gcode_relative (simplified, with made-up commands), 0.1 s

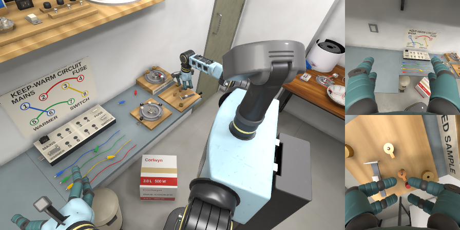R 373 -632 40, 0 0 -100, 71 -71 0, 18, tips 19 -17 109, 19 17 109, -19 17 109, -19 -17 109. L 384 314 487, 81 -37 -46, -35 -93 12, 112, tips 19 66 131, 19 -66 131, -19 -66 131, -19 66 131. Base. Camera 124 412 976, 18 -64 -75, -93 -36 8

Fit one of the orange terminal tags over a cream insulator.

G4 P0
